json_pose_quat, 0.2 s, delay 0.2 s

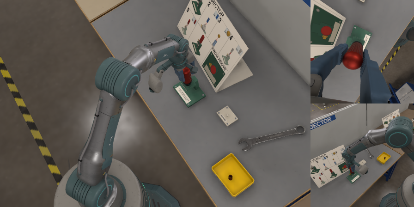R 483 383 172, 1 -1 -100, -94 -34 0, 38. Base. Camera 347 -415 1680, -1 43 -90, 94 -31 -16
{"arm": {"position": [0.483, 0.383, 0.172], "rotation": [0.002, 0.818, -0.575, 0.005], "gripper": 0.038}, "base": [0.000, 0.000, 0.000]}

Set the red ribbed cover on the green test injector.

{"arm": {"position": [0.485, 0.400, 0.171], "rotation": [-0.002, 0.487, -0.873, -0.002], "gripper": 0.029}}
